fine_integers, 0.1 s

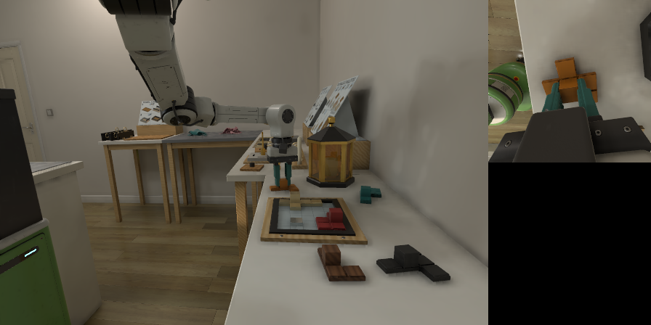R 515 485 28, 0 0 -100, 97 26 0, 26. Base. Camera 544 -391 296, -18 96 -22, 98 17 -5
51474,48533,2817,-19115,-24913,-40,2577,0,0,0

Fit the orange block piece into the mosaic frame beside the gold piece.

51485,48549,4081,-19224,-24830,-36,12,-3,-2,2
